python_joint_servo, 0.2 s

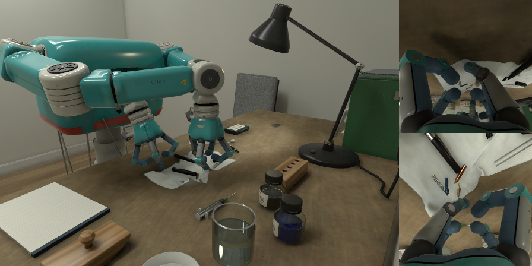R joints 84 20 -60 59 75 -95 30, 565 -58 46, -1 1 -100, 92 39 0, 6, tips 0 0 123, 19 0 91, 0 20 91, -19 0 91. L joints 89 2 -76 79 -122 95 -122, 440 -98 21, 37 10 -92, -76 60 -25, 12, tips 0 6 126, 20 0 91, 0 -19 91, -19 0 91. Torso joints 311. Camera 930 -500 315, -63 72 -31, 75 66 -1
right.servo_j([1.461, 0.345, -1.039, 1.035, 1.312, -1.656, 0.523])
right.gripper.move(0.006)
right.move_thumb(0.000, 0.000, 0.123)
right.move_index(0.019, 0.000, 0.091)
right.move_middle(0.000, 0.020, 0.091)
right.move_ring(-0.019, 0.000, 0.091)
left.servo_j([1.553, 0.028, -1.318, 1.375, -2.128, 1.652, -2.135])
left.gripper.move(0.012)
left.move_thumb(0.000, 0.006, 0.126)
left.move_index(0.020, 0.000, 0.091)
left.move_middle(0.000, -0.019, 0.091)
left.move_ring(-0.019, 0.000, 0.091)
torso.move(0.311)

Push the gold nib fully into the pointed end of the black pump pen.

right.servo_j([1.452, 0.347, -1.024, 1.038, 1.312, -1.665, 0.635])
right.move_thumb(0.000, 0.001, 0.123)
left.servo_j([1.561, 0.069, -1.294, 1.420, -2.104, 1.675, -2.165])
left.gripper.move(0.007)
left.move_thumb(0.000, 0.001, 0.124)
left.move_middle(0.000, -0.020, 0.091)
left.move_ring(-0.020, 0.000, 0.091)
